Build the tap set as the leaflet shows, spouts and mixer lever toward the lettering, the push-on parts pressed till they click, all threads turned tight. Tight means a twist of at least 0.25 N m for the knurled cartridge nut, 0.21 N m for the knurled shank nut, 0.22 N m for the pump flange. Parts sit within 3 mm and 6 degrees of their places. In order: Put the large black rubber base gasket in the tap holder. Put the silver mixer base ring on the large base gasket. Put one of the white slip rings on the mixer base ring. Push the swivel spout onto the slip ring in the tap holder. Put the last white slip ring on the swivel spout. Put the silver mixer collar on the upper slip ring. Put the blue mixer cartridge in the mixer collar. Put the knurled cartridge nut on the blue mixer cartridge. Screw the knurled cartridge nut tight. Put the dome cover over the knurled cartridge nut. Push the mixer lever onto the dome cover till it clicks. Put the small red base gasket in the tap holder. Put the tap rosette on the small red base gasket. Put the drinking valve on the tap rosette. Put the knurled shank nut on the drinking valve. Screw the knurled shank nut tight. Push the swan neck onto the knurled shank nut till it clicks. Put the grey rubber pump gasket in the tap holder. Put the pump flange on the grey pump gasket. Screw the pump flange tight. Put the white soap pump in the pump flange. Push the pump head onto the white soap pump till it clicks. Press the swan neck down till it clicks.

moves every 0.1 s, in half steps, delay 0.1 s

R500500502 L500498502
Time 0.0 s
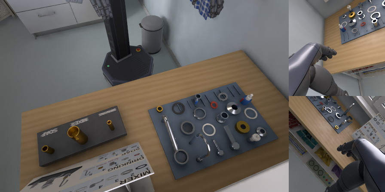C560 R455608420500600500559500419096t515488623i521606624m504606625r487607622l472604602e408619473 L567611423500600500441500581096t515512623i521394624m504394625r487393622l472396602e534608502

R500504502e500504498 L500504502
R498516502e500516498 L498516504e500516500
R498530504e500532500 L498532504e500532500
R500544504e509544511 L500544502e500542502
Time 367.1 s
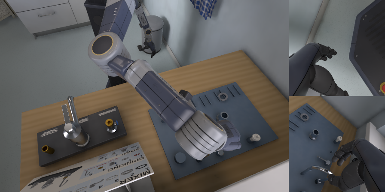C560 R550630282500600500595500532028t515526624i524568625m506568625r490540566l479539560e477585328 L505768511452587509414451517096t515512623i521394624m504394625r487393622l472396602e475641514

R498532502
R498516502
R498504502
hold
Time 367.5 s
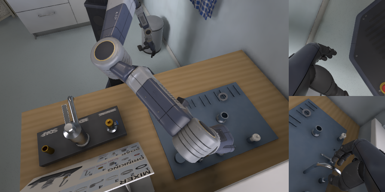C560 R550636282500600500595500532028t515526624i524568625m506568625r490540566l479539560e477588328 L505768511452587509414451517096t515512623i521394624m504394625r487393622l472396602e475641514

hold
Rt500505500i500495500m500497501
Rm500496501
Rt500505500i500494500m500495500
Rt500504500i500494500m500494500
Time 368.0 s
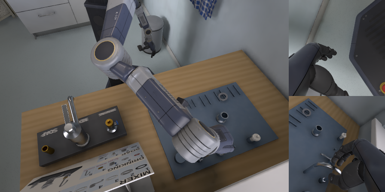C560 R550636282500600500595500532020t515530624i524564626m506565626r490540566l479539560e477588328 L505768511452587509414451517096t515512623i521394624m504394625r487393622l472396602e475641514

Rt500504500i500494500m500494500
Rt500504500i500494500m500495500
Rt500504500i500494500m500494500
Rt500505500i500494500m500494500
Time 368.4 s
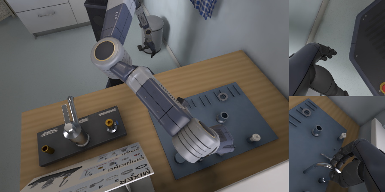C560 R550636282500600500595500532008t515534625i524557626m506558626r490540566l479539560e477588328 L505768511452587509414451517096t515512623i521394624m504394625r487393622l472396602e475641514

Rt500500499i500499500m500494500
Rt500506498i499496498m500498498
Rt501512496i498495497m500498497r500500497l500500498
Rt502517495i498493497m500497497l501500497
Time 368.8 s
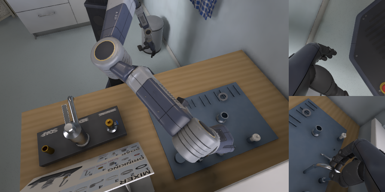C560 R550636282500600500595500532007t515533625i524555626m506555626r490540566l479539560e477588328 L505768511452587509414451517096t515512623i521394624m504394625r487393622l472396602e475641514

Rt502515495m500495497r500500497
Rt502513496r500500497l501501497
Rm499494497r500500497
Rr500500497l500500498
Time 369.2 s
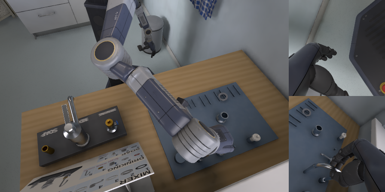C560 R550636282500600500595500532005t515536624i523555626m507556625r490540562l479540556e477588328 L505768511452587509414451517096t515512623i521394624m504394625r487393622l472396602e475641514

Rr500500497l500500498
hold
Rr500501497l500501498
hold
hold
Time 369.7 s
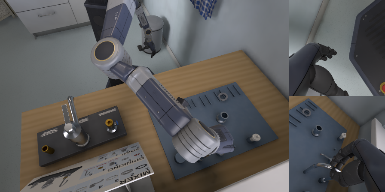C560 R550636282500600500595500532005t515536624i523555626m506556625r490541558l479540553e477588328 L505768511452587509414451517096t515512623i521394624m504394625r487393622l472396602e475641514

Rr500501499l500501499
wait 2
Rr499501499
Re506512501
Re511526505
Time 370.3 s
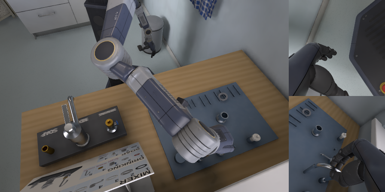C560 R550636282500600500595500532005t515536624i523555626m506556625r490542556l478542551e478589328 L505768511452587509414451517096t515512623i521394624m504394625r487393622l472396602e475641514

Re515528505
Re515526507
Re517526506
R498486504e515518505
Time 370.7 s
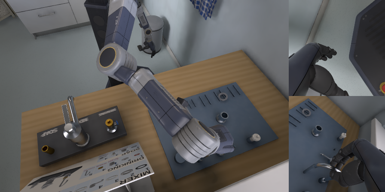C560 R550636282500600500595500532005t515536624i523555626m506556625r490542556l478542551e481595330 L505768511452587509414451517096t515512623i521394624m504394625r487393622l472396602e475641514

R498458502
R498432502
R498412502
R500402504
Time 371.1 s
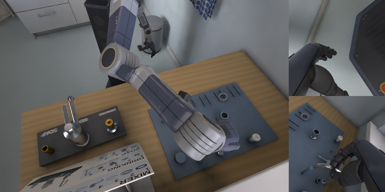C560 R550623282500600500595500532005t515536624i523555626m506556625r490542556l478542551e482591328 L505768511452587509414451517096t515512623i521394624m504394625r487393622l472396602e475641514

R500400504
R498400502
R498400502e513436493
R498400504e514430495
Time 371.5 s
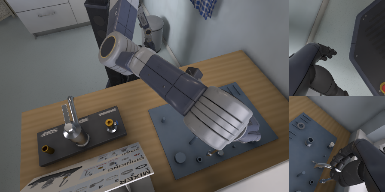C560 R550601282500600500595500532005t515536624i523555626m506556625r490542556l478542551e485578326 L505768511452587509414451517096t515512623i521394624m504394625r487393622l472396602e475641514

R498402502
R498402502
R498404504
R498434504
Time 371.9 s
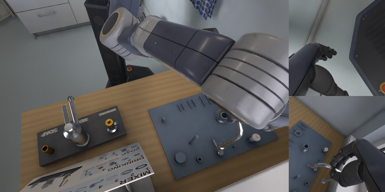C560 R550577282500600500595500532005t515536624i523555626m506556625r490542556l478542551e491562327 L505768511452587509414451517096t515512623i521394624m504394625r487393622l472396602e475641514

R498474502
hold
hold
hold
